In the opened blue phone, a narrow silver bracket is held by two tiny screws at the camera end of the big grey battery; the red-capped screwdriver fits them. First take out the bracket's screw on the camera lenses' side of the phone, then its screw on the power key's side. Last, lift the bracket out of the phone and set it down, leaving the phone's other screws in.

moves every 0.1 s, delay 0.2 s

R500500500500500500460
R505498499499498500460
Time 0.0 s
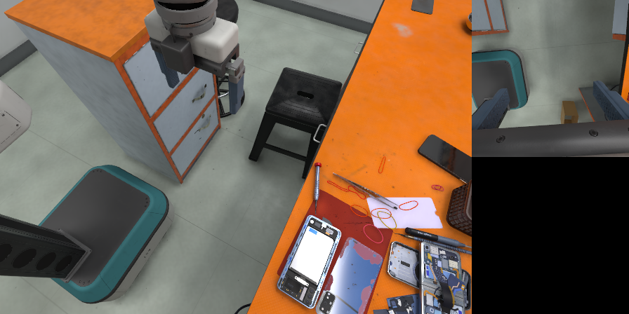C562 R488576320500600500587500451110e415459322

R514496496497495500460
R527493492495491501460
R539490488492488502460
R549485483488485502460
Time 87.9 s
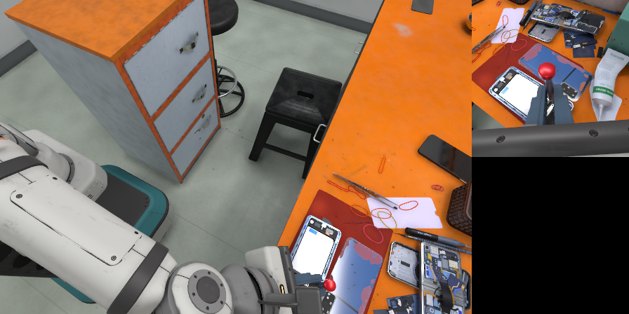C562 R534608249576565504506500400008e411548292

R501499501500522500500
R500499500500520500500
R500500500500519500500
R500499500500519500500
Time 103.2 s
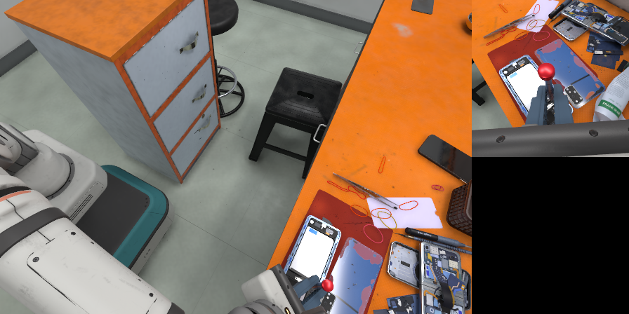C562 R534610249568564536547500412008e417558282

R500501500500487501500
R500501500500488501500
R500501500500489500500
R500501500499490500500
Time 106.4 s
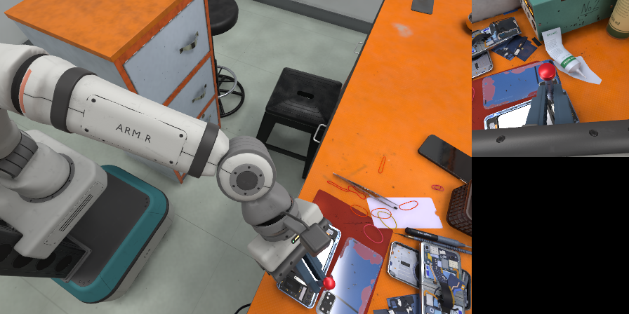C562 R533608249546566441421500439008e417548307

R500503500499537500500
R499502500499530499500
R499502500500523500500
R499503501500513500500
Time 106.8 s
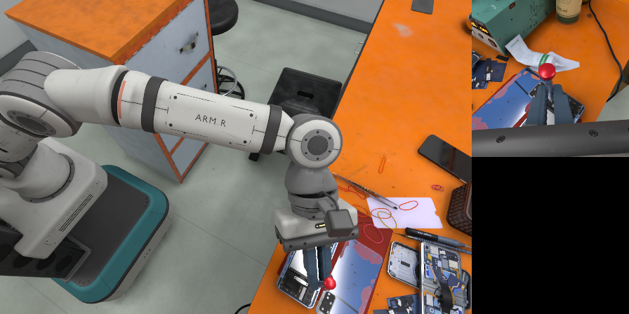C562 R533609249508566425401500489008e435564309

hold
R499498500
hold
hold
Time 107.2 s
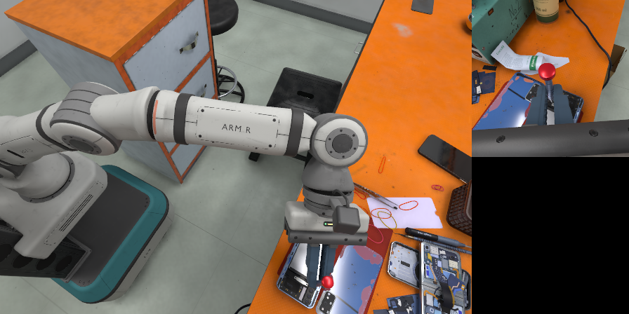C562 R533609250496566425400500505008e444578309

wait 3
R500500501
R499501501
hold
hold
R500501500
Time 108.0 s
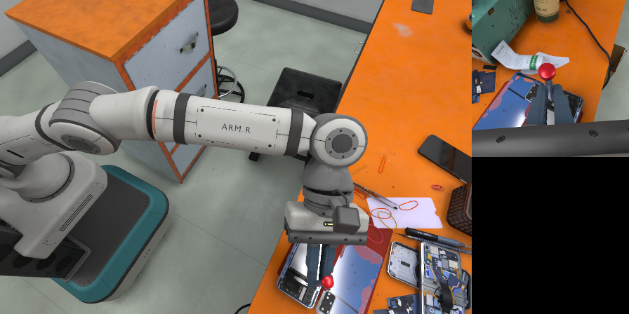C562 R533610250496566425400500505008e443577309

hold
hold
R500501500
R500503500500499500500
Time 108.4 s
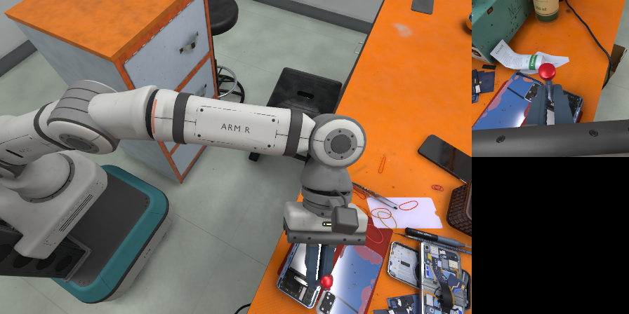C562 R533610250496566425400500505008e443577309

R500503500500496500500
R500503500500492501500
R499503500501490501500
R499503500501489501500
R499503500501488501500
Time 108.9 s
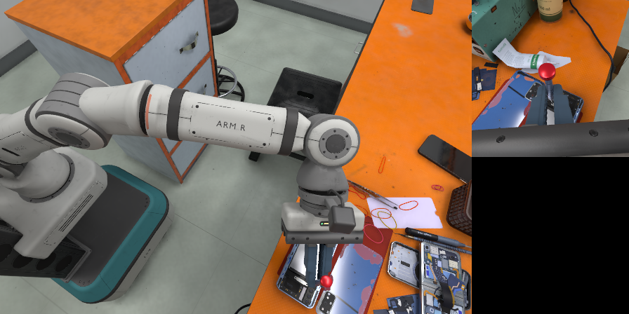C562 R533610250501565424400500499008e441573310

R500503500501488501500
R500503499501487500500
R500503499501486500500
R499502499501485501500
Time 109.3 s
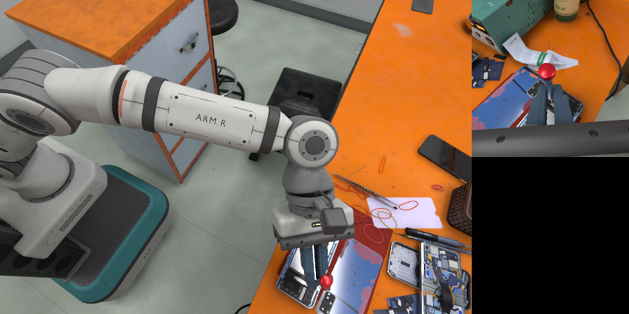C562 R533610250515565426402500481008e432561310

R499502499501484501500
R500502499500482501500
R500502500500481501500
R500502500500481501500
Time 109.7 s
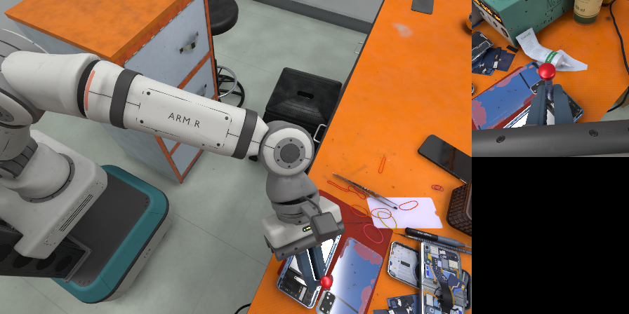C562 R533610250529566430407500462008e426555309

R500502499501481501500
R500502499501481501500
R500502499501481501500
R500502500500483501500
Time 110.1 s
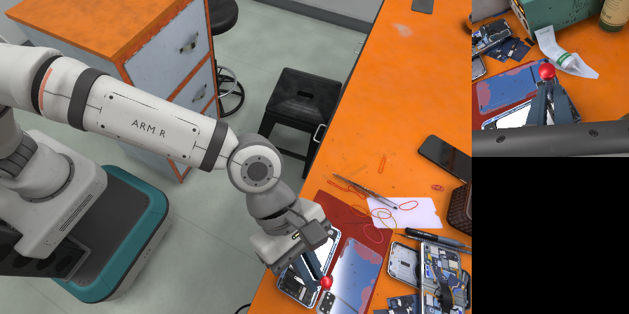C562 R533610249548566442423500436008e417547307

R500502500500485501500
R500502500500487500500
R500502500500488500500
R500502500500488501500
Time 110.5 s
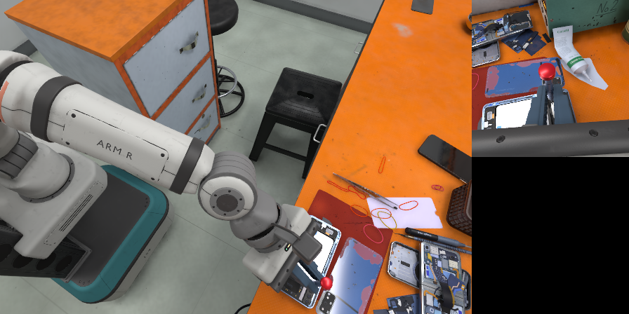C562 R533610249559566454438500421008e413545305

R500502499500489501500
R500502499500489501500
R500502499500489501500
R500502500500489501500
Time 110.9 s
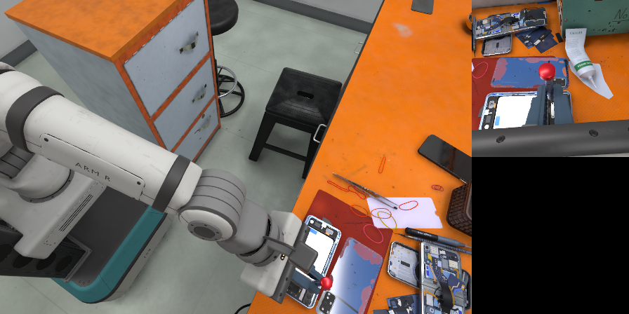C562 R533610250567566464453500412008e411544303

R500502500500490501500
R500502500500490501500
R500502499500489501500
R500502499500488501500
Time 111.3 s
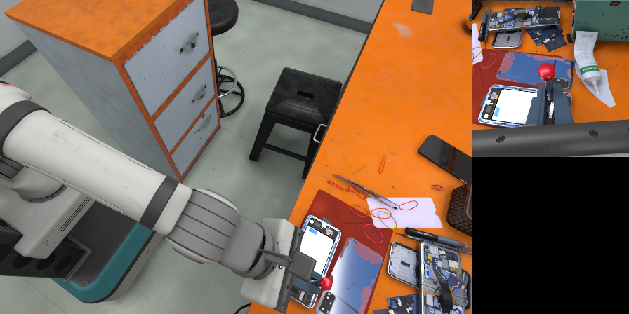C562 R533610250571566475467500406008e410544300

R500502499500488501500
R501502500500487500500
R501503500500485500500
R501503500500483501500
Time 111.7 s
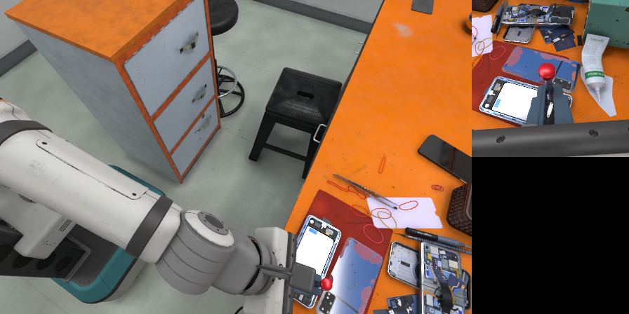C562 R533610249574566487482500402008e410545297

R501502500500482501500
R501502500500481501500
R500502500500480500500
R500502500500480500500
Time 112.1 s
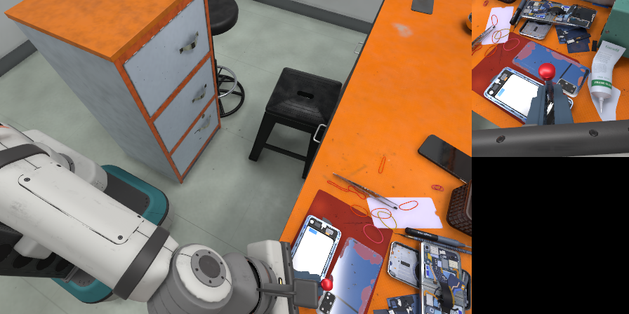C562 R533610249575566504505500400008e411548292

R501503500500481501500
R501503500500482501500
R501503500500483500500
R500503500500484500500
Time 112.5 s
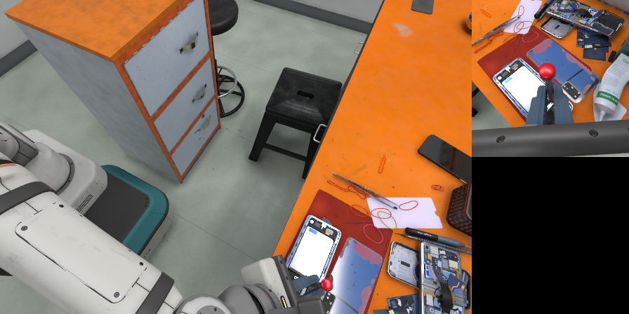C562 R533610249571566524532500405008e415554285

R500503501500485501500
R501503501500486501500
R501503501500487501500
R500503500500488500500
